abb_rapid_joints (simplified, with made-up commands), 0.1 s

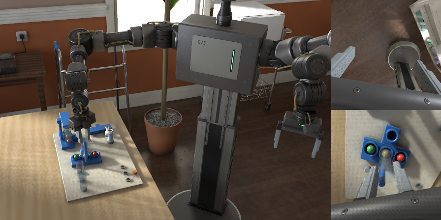R joints 84 61 -105 96 -71 -4 55, 468 -468 134, -1 0 -100, -94 34 1, 29. L joints -42 137 39 108 -66 27 145, 489 392 378, 0 0 -100, 0 -100 0, 110. Torso joints 902. Base. Camera 1552 353 1091, -79 -32 -52, -39 92 4
T_ROB_R: MoveAbsJ [84.5,60.9,-104.8,95.8,-71.0,-4.5,54.5], v10, fine, tool0;
T_ROB_R: g_MoveTo 29.0;
T_ROB_L: MoveAbsJ [-42.1,136.6,38.8,107.9,-66.3,26.8,144.9], v10, fine, tool0;
T_ROB_L: g_MoveTo 110.0;
Set_torso [901.7];
Set_base [0.0,0.0,0.0];

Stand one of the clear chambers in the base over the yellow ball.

T_ROB_R: MoveAbsJ [83.4,60.5,-104.9,95.2,-70.0,-5.0,54.1], v60, fine, tool0;
T_ROB_R: g_MoveTo 27.0;
